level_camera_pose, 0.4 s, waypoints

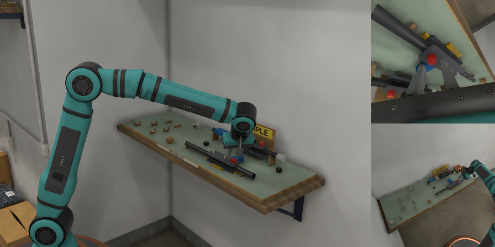R 188 622 1388, -7 87 50, -99 1 -14, 30. Camera 710, 0 33 94, 100 0 0
R547656597493587550401501486030

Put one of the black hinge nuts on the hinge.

R539648617504593537407517468030
